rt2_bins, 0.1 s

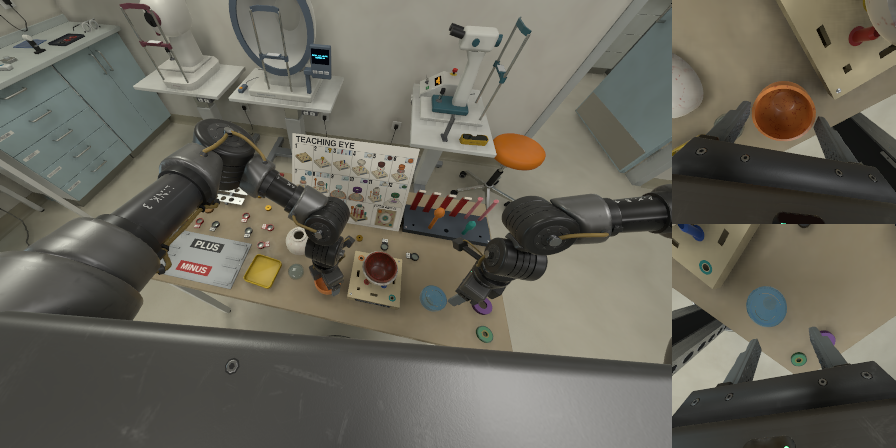R 320 -315 982, 0 0 -100, 75 -66 0, 68. L 353 48 913, 0 0 -100, -84 -55 0, 90. Base. Camera 120 5 1581, 54 4 -84, 7 -100 0

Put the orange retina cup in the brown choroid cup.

0 128 128 128 128 128 128 98 128 128 128 128 128 128 72 128 128 128
